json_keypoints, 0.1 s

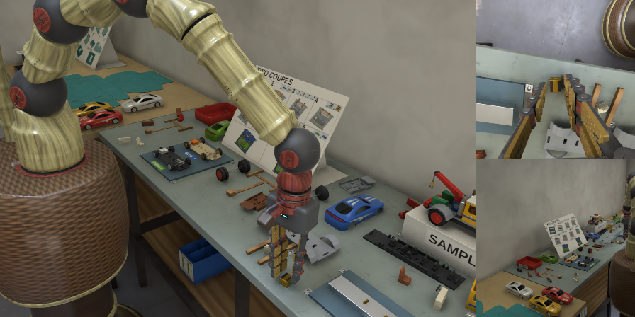R 329 -603 37, 0 1 -100, -22 97 1, 29. Base. Camera -158 -1096 647, 52 72 -46, 81 -58 1
{"arm": {"points": [328.5, -604.0, 156.8, 334.0, -626.9, 36.7, 323.1, -579.2, 37.0]}, "base": [0.0, 0.0, 0.000]}

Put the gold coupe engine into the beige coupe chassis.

{"arm": {"points": [327.5, -603.8, 149.9, 333.1, -626.8, 29.8, 322.2, -579.1, 30.1]}, "base": [0.1, 0.0, 0.000]}
